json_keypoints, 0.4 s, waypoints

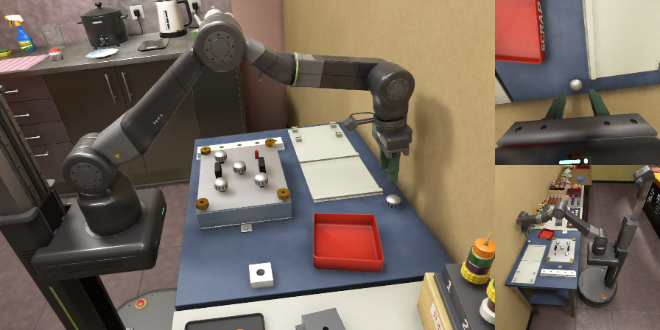R 784 -69 102, 10 -1 -99, 6 100 0, 45. Base. Camera 438 -750 608, 0 84 -54, 99 -7 -10
{"arm": {"points": [771.1, -68.4, 220.9, 781.7, -101.9, 101.7, 785.4, -37.1, 101.5]}, "base": [0.0, 0.0, 0.000]}

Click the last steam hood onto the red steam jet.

{"arm": {"points": [789.2, -76.4, 166.8, 801.9, -109.2, 47.6, 804.3, -44.4, 47.6]}, "base": [-0.3, 0.2, 0.000]}
